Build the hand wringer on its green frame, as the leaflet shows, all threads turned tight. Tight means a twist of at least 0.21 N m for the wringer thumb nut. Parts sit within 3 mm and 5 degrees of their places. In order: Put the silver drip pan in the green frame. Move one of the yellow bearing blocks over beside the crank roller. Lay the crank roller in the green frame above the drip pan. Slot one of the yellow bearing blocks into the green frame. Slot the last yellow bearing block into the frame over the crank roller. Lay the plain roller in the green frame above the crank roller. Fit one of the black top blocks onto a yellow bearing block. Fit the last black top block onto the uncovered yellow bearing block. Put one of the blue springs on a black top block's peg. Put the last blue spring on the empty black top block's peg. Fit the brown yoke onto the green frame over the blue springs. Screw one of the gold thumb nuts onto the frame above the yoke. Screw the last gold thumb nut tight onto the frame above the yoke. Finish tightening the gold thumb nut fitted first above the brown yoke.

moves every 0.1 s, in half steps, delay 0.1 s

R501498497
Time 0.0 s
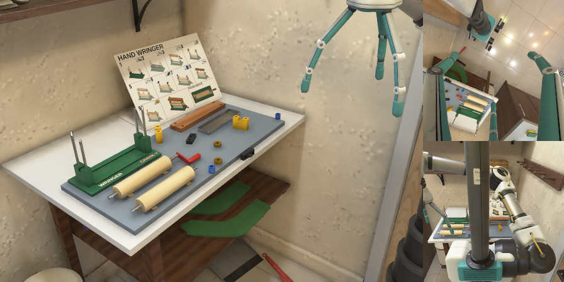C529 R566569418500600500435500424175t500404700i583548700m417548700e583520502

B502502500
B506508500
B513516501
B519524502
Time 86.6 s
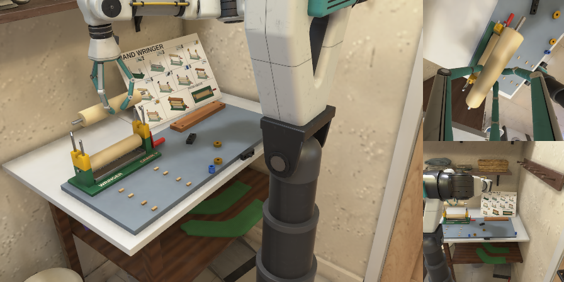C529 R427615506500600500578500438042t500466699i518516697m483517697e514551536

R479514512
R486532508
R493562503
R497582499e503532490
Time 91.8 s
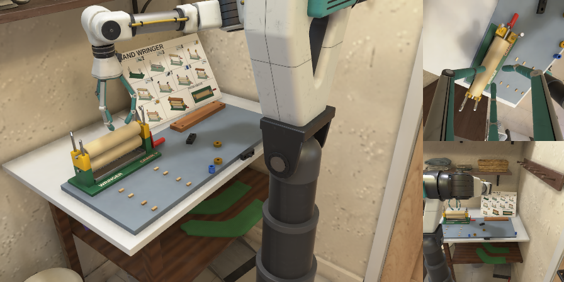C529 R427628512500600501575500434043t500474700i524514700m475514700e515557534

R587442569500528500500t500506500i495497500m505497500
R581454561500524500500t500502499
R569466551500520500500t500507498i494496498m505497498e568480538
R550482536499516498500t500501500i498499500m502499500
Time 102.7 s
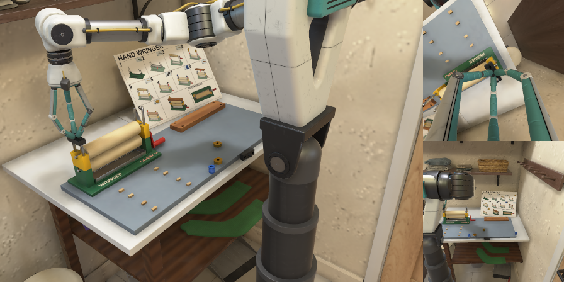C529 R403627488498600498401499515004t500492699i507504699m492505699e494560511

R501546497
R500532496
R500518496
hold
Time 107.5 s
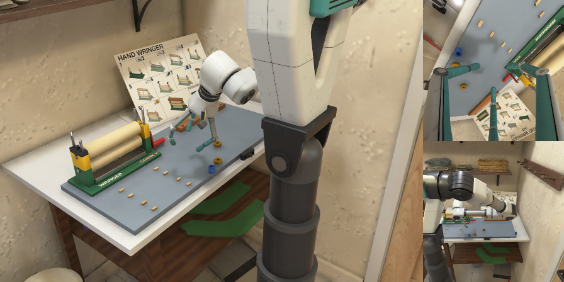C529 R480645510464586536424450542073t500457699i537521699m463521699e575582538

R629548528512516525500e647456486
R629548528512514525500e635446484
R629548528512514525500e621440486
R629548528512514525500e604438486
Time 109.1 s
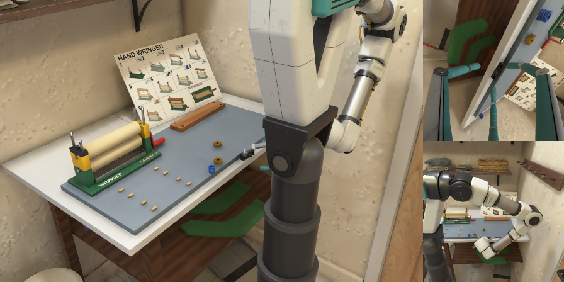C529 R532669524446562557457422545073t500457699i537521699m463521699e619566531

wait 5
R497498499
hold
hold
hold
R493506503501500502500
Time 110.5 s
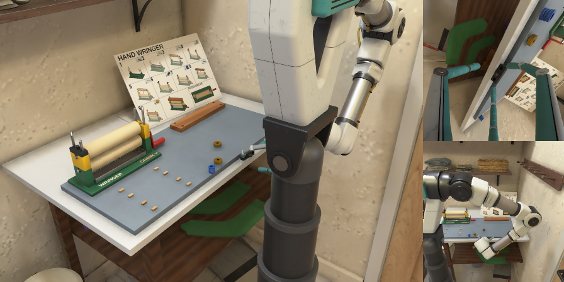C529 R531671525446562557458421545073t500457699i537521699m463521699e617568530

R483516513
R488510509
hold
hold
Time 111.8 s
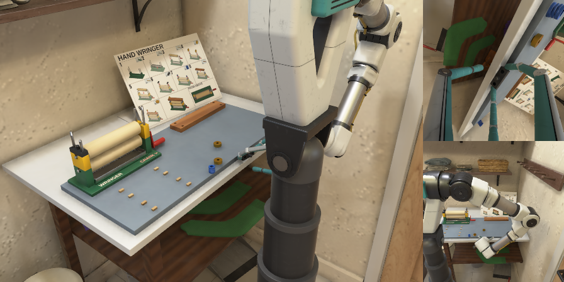C529 R527675528446562557458421545061t500465699i533519700m467519699e616570530

Rt500510497i484491496m516491496
hold
Rt500492502i497501501m503501501
Ri497502501m504502501
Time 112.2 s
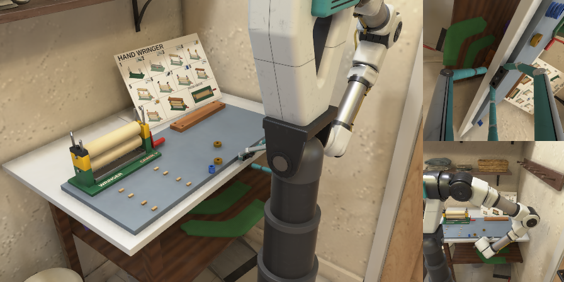C529 R527674528446561558458421545051t500475696i532515699m468516699e616570530

Ri496502501
Ri495500500m506500500
Ri494499499m506499500
Ri493499499m507498500
R499496498
R499482498i492498499m508497499e499486509
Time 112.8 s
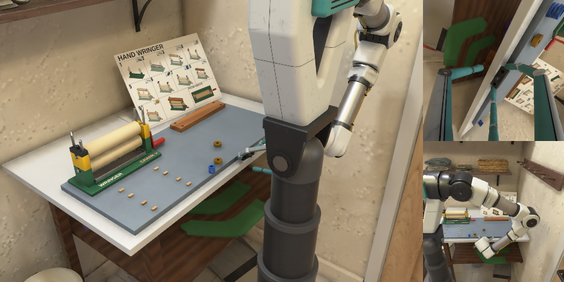C529 R528675528446561557458421545060t500466699i533519700m467519700e616570530

R499464498
R496444500498500501500i491498498m509497498
R494436500496502501500i491498498
R489442500494502502500i490497498m510498498
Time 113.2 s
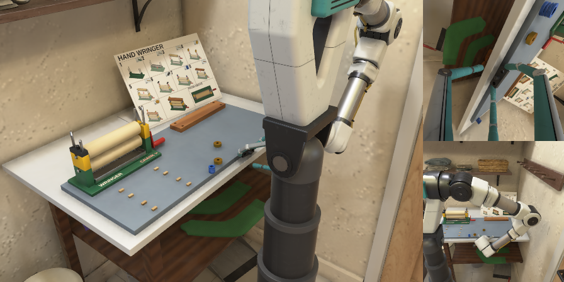C529 R527670528446562557458421545059t500466699i532518700m468517700e616567532

R485454499493504503500
R475462501487506505500i489498498m511499498
R464462501479508506500
R453458501471510507500i488498498m512499497
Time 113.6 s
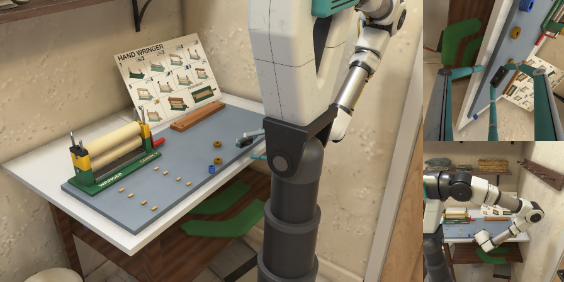C529 R526663528446563556460423549058t500466699i532517700m468517700e618562533

R443456503465512509500
R438454505461514509500i487498498
R434454506459516509500m513499498
R431454505456518508500i486498498
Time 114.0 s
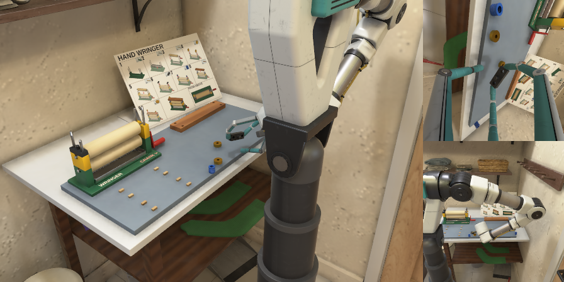C529 R518657529447570548466431564058t500466699i532517700m468517699e618556536

R431454503456518508500
R431454503457518506500i485497498m514499498
R433454504457520506500
R433454504456520504500i484498497m515499498
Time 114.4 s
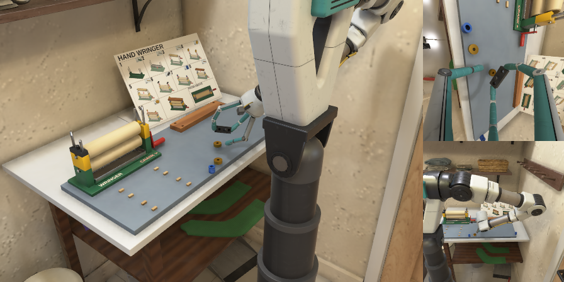C529 R505649529448579533478450584058t500466699i532517700m468517699e616553538

R433454504458520503500i484498497m516499498
R431456505458520501500e470484522
R431456505458520501500i483498497m517498497
R433456504457522499500
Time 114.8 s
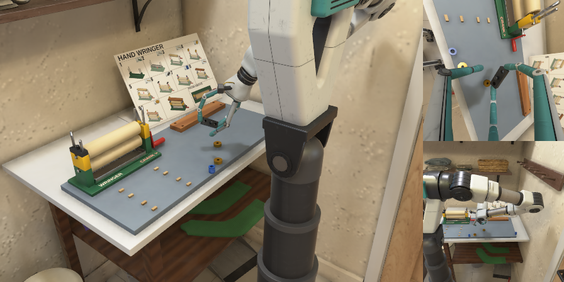C529 R494642530449584519489473596059t500466699i532517700m468518700e612551541

R432456502458522497500m518497497
R432456502458522497500i482498496
R432456502459522494500m519497496
R433456504459522494500
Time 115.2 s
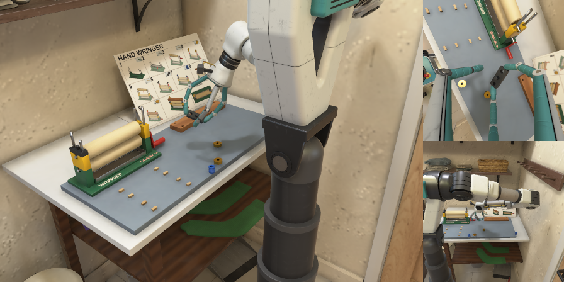C529 R484637530451587505500494600059t500466699i532517700m468518700e604551545

R432456502459522494500i481498496m520496496
R433458504459522492500
R433458504458522491500m521496496
R432458502460522490500i480497496
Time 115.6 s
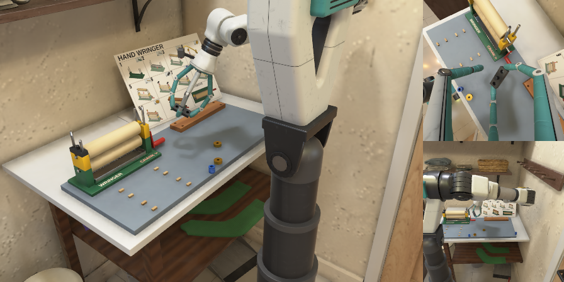C529 R471629530454588489515520597058t500466699i531517700m468518700e595551549

R432456502460522490500
R432456502461522487500m522496495e430496514
R433458504461522487500i479498496m522495495
R433458504460520485500m523495495
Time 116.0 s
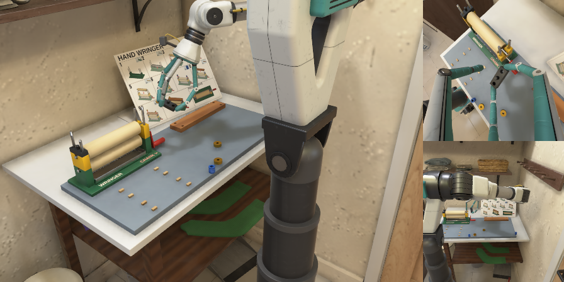C529 R462623531456587475527539588058t500466699i531517700m468518700e583552551

R433460504462520485500
R437462503465518486500i478497495m523495495
R443468503469516486500m524495495
R459482499477512490500i477497495
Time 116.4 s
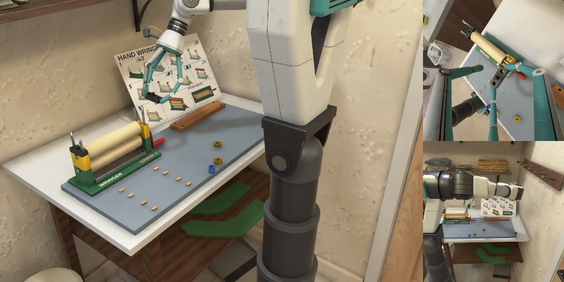C529 R450617531460583461541555573058t500466699i532517700m468518700e569552552

R474494499484508493500
Rm525495494
R497500497i476497495
hold
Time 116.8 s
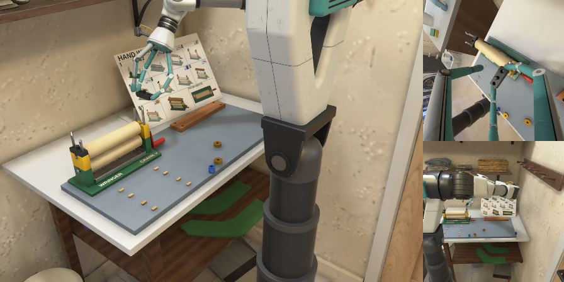C529 R443614531462579452549561562058t500466699i532517700m468518700e562553552

Ri475497495m526494494
hold
Rm527494494
Ri474497494
hold
Rm528494494
Ri473497494
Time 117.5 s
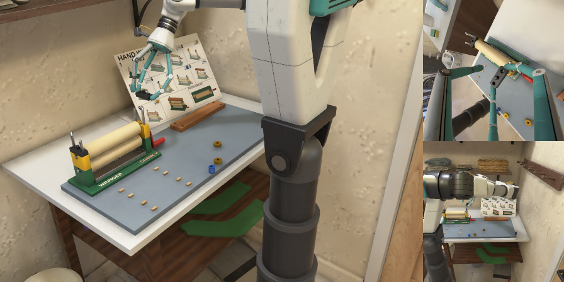C529 R443614531462579452549561562058t500466699i532517700m469517700e562553552

hold
Ri472497494m528495494
Rm529495494
hold
R500498496i471496493
Rm530495493
hold
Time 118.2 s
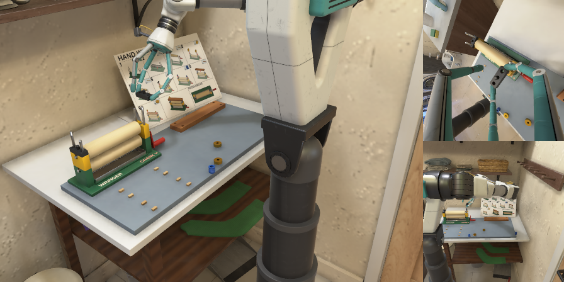C529 R443614531462579452549561562058t500466699i531518700m469517700e562553552

Ri470496493
Rm531495492
hold
Ri469496493
R495500498
R480502499498500501500m532495492
R470508501496498501500i468496492
R466514500
R472520500498498501500i468495492m533495491
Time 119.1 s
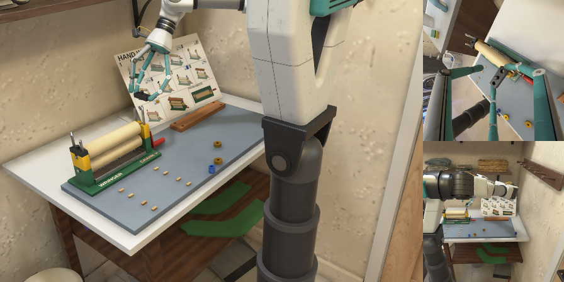C529 R441615531462578451549562561058t500466699i531518700m469517700e560554552

R484524498
R495526498i467495492
R499524498
R501518497m534495491
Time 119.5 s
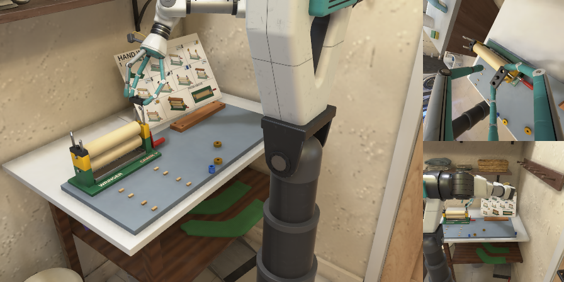C529 R438618531462578450548563561058t500466699i531518700m469517700e556556550

Ri466495492
Ri466495491
hold
Ri465494491m535496490
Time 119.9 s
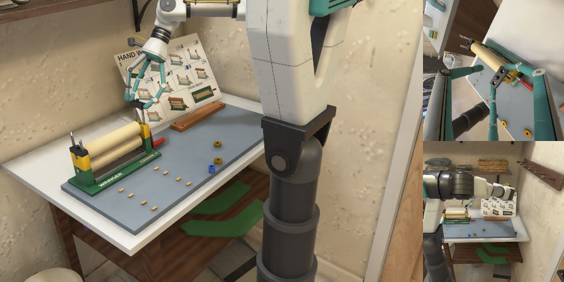C529 R437622531462578450548563561058t500466699i531518700m469517700e556557550

hold
R501500497
R501508497i464494490m535496490
R499518498
R499532498m536496490
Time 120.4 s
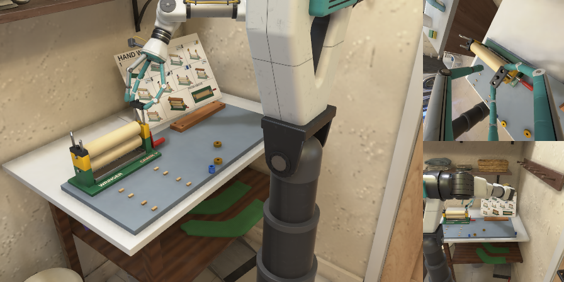C529 R438622531462578450548563561057t500466699i532518700m469517699e556557550

R501542497i463494490
R501552497
R501552497e493518492
R501546497i462494490m537496490e493514494
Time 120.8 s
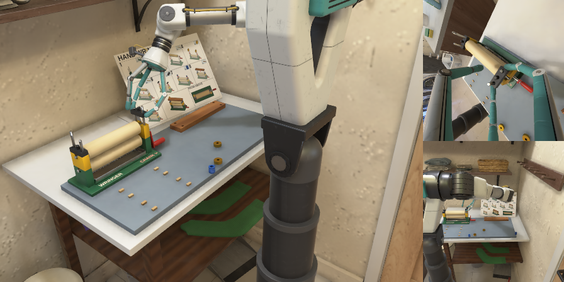C529 R437630531462578450548563561057t500466699i531518700m469517700e555560549

R501532497
R501518497i462494489
Ri461494489m537496489
R501500497500500500500
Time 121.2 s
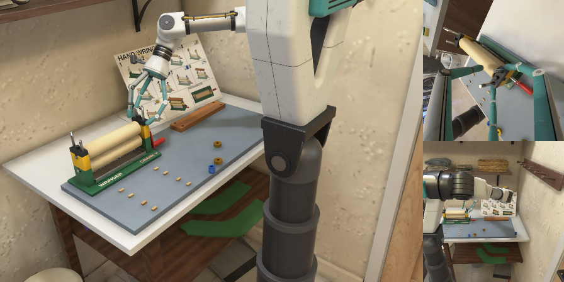C529 R438636531462578450548563561057t500466699i531518700m469517700e554562548

Rm538497489
Ri460493489
hold
Rt500494500i465497490m533500490
Rt500492500i468498491m530502491
Ri469499491m529502491
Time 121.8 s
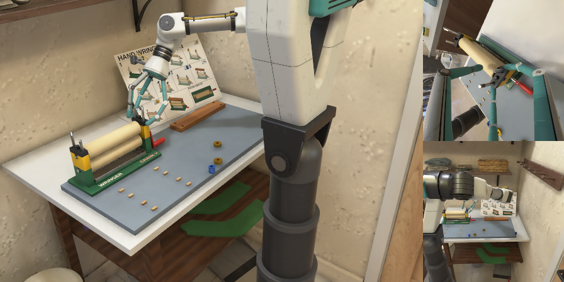C529 R437636531462578450548563561060t500462699i531518700m469518699e554562548

Ri470499491m528502492
R502498499i471499492m528502493
Rm527502494
Ri473499493m526502494
Ri473499494m525503495
Ri474499494m524503495
Ri475499495m523503496
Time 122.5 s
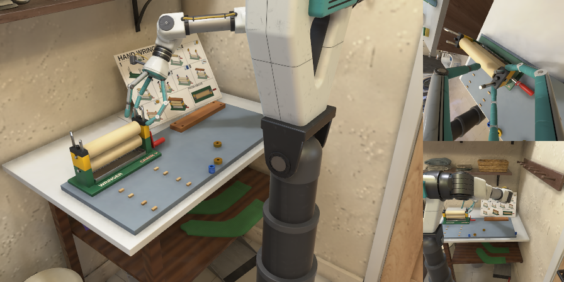C529 R437636531462577450548563561065t500458699i531520699m469520698e554562548

Ri476500495m522503496
Ri477500495m521503496
Ri478500496m520503497
Ri479500496
Ri480500496m519504497
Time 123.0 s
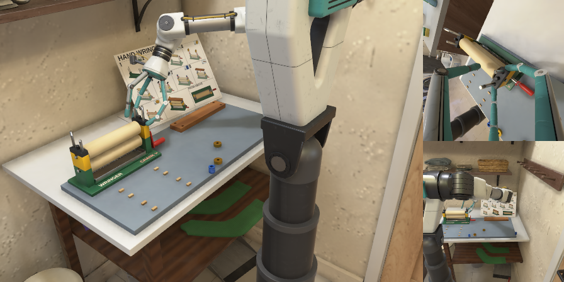C529 R437636531462577450548563561065t500458699i531520699m468520699e554562548

Ri482500496m518503497
Ri483500497m517503497
Ri483501497
Ri484501498m515503498
Ri485501498
Ri486501498m514504498
Ri487501498m513503498
Ri488501498m512503498
Ri489501499m511503499
Ri490501499m510503499
Ri491501499
Rm509503499
Ri492501499m508503499
Ri493501499m507503499
Ri494501499m506503499
Ri495502499
Ri496502499m505503499
R506490504m504502499
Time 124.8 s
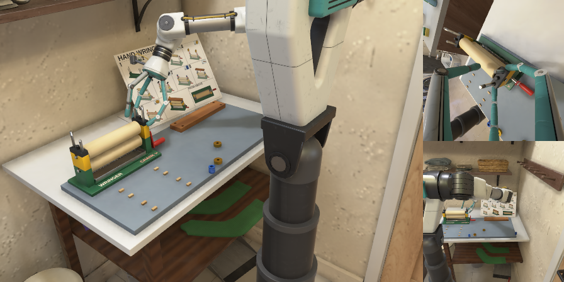C529 R437636531462577450548563561067t500458699i533521699m467522699e554562548

R511478513i497502500m503502500
R515460516i497501500m503501500
R514444514i498500500m502499500
R509432507i500499500m499498500
